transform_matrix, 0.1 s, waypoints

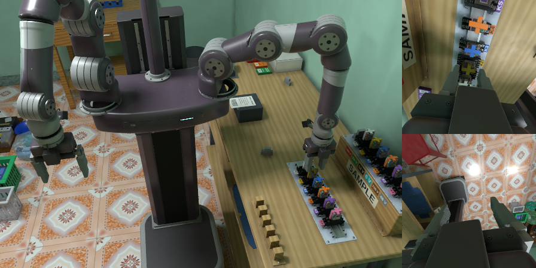R 306 -277 324, 0 0 -100, 0 -100 0, 94. L 203 511 91, 0 0 -100, 0 -100 0, 43. Base. Camera 985 2 985, -75 10 -65, 16 99 -3
right matrix: 1.000 0.000 -0.002 0.306 0.000 -1.000 -0.002 -0.277 -0.002 0.002 -1.000 0.324; gripper: 0.094
left matrix: 1.000 0.004 0.003 0.203 0.004 -1.000 -0.002 0.511 0.003 0.002 -1.000 0.091; gripper: 0.043
base: 0.000 0.000 0.000

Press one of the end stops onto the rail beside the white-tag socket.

right matrix: 1.000 0.000 -0.001 0.306 0.000 -1.000 0.000 -0.277 -0.001 0.000 -1.000 0.324
left matrix: 0.991 0.137 0.003 0.185 0.137 -0.991 0.000 0.499 0.003 0.001 -1.000 0.111
base: 0.001 0.000 0.000
